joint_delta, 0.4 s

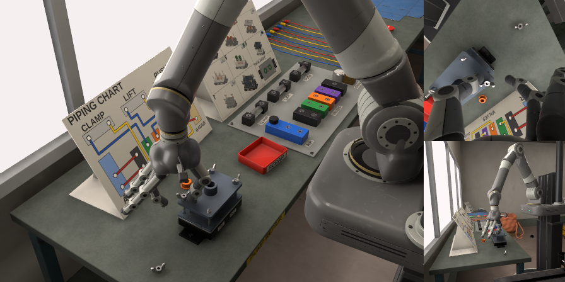R joints -19 28 -3 125 -4 30 -34, 471 121 896, 0 0 -100, 77 64 0, 46, tips 0 -36 176, 30 122 159, 0 34 178, -30 116 164. Torso joints 801. Camera 7 796 1671, 39 -70 -60, -88 -48 0

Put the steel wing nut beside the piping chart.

R525492500512499496478501t500501500i500503497m500500500r500505495
